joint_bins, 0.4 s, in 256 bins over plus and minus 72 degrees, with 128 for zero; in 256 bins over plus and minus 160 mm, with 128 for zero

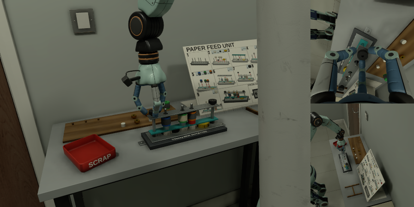R joints -22 24 113 -5 36 30, 402 167 108, 0 -1 -100, 100 -7 0, 34, tips 0 -25 147, 22 12 146, -22 12 147. Torso joints 271. Base. Camera -199 371 357, 89 -31 -34, -36 -93 -7

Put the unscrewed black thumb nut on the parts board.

128 128 128 129 128 215 60 128 128 128 128 128 128 128 128 128 128 128 128 128
